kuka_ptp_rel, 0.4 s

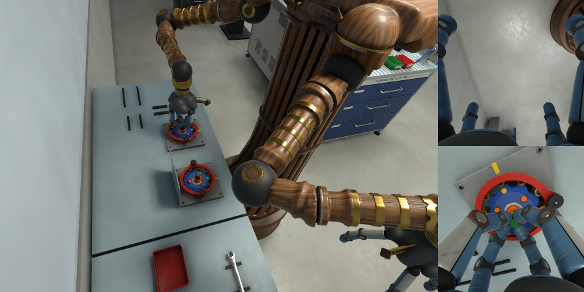R joints 58 70 -109 136 62 -92 71, 434 -167 936, 0 0 -100, 98 19 0, 12, tips 0 -11 179, 17 0 179, 0 20 179, -13 0 179. L joints 16 75 80 126 -83 -107 -20, 211 687 1111, 0 0 -100, 50 -87 0, 195, tips 0 110 179, 110 0 179, 0 -110 179, -110 0 179. Torso joints 414. Base. Camera 744 600 1763, -37 -53 -77, -87 48 9

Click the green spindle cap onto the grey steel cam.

R: PTP_REL {A1 0.00, A2 -0.19, A3 -0.04, A4 -0.25, A5 0.02, A6 -0.04, A7 0.28}
R: GRIP(16.5)
R: SET_thumb({thumb_x 0.0, thumb_y -10.4, thumb_z 3.8})
R: SET_index({index_x 14.5, index_y -2.4, index_z 5.8})
R: SET_middle({middle_x -1.2, middle_y 15.7, middle_z 6.6})
R: SET_ring({ring_x -13.6, ring_y -1.1, ring_z 6.5})
L: PTP_REL {A1 -0.06, A2 -0.01, A3 -0.01, A4 -0.01, A5 -0.01, A6 0.01, A7 0.07}
